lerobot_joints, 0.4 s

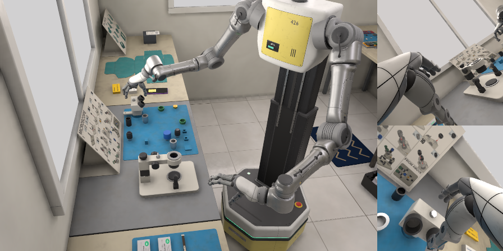R joints -6 32 16 88 9 -57 24, 446 -700 891, -5 -15 -99, 81 -59 5, 93, tips 10 -4 134, 25 106 136, 7 106 135, -11 43 71. L joints 25 23 -8 63 112 -63 -92, 672 156 928, 30 -68 -67, -27 61 -74, 104, tips 9 10 133, 25 -112 135, 6 -113 135, -11 -113 131. Torso joints 918. Base. Camera 1396 696 1891, -57 -57 -59, -71 70 1
{"right_j1.pos": -6.0, "right_j2.pos": 32.5, "right_j3.pos": 15.6, "right_j4.pos": 87.9, "right_j5.pos": 9.3, "right_j6.pos": -56.5, "right_j7.pos": 24.3, "right_grip.pos": 90, "right_thumb_x.pos": 9.7, "right_thumb_y.pos": -3.5, "right_thumb_z.pos": 133.8, "right_index_x.pos": 25.4, "right_index_y.pos": 105.9, "right_index_z.pos": 135.5, "right_middle_x.pos": 6.9, "right_middle_y.pos": 105.9, "right_middle_z.pos": 135.0, "right_ring_x.pos": -10.8, "right_ring_y.pos": 43.3, "right_ring_z.pos": 71.0, "left_j1.pos": 25.0, "left_j2.pos": 22.9, "left_j3.pos": -7.7, "left_j4.pos": 63.0, "left_j5.pos": 112.1, "left_j6.pos": -62.5, "left_j7.pos": -92.0, "left_grip.pos": 100, "left_thumb_x.pos": 8.8, "left_thumb_y.pos": 10.0, "left_thumb_z.pos": 133.1, "left_index_x.pos": 24.9, "left_index_y.pos": -112.4, "left_index_z.pos": 134.9, "left_middle_x.pos": 6.5, "left_middle_y.pos": -112.6, "left_middle_z.pos": 135.3, "left_ring_x.pos": -11.4, "left_ring_y.pos": -113.3, "left_ring_z.pos": 131.3, "t1.pos": 917.7, "forward.pos": 0.0, "left.pos": 0.0, "turn_left.pos": 0.0}

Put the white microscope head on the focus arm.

{"right_j1.pos": -5.8, "right_j2.pos": 32.3, "right_j3.pos": 15.5, "right_j4.pos": 86.5, "right_j5.pos": 8.9, "right_j6.pos": -55.1, "right_j7.pos": 24.2, "right_grip.pos": 90, "right_thumb_x.pos": 9.9, "right_thumb_y.pos": -2.9, "right_thumb_z.pos": 133.7, "right_index_x.pos": 25.3, "right_index_y.pos": 105.5, "right_index_z.pos": 135.6, "right_middle_x.pos": 6.8, "right_middle_y.pos": 105.7, "right_middle_z.pos": 135.0, "right_ring_x.pos": -10.8, "right_ring_y.pos": 43.4, "right_ring_z.pos": 70.4, "left_j1.pos": 25.0, "left_j2.pos": 22.9, "left_j3.pos": -7.7, "left_j4.pos": 63.0, "left_j5.pos": 112.1, "left_j6.pos": -62.5, "left_j7.pos": -92.0, "left_grip.pos": 100, "left_thumb_x.pos": 8.8, "left_thumb_y.pos": 9.9, "left_thumb_z.pos": 133.1, "left_index_x.pos": 24.9, "left_index_y.pos": -112.5, "left_index_z.pos": 134.8, "left_middle_x.pos": 6.5, "left_middle_y.pos": -112.5, "left_middle_z.pos": 135.3, "left_ring_x.pos": -11.4, "left_ring_y.pos": -113.3, "left_ring_z.pos": 131.3, "t1.pos": 917.7, "forward.pos": 0.0, "left.pos": 0.0, "turn_left.pos": 0.0}
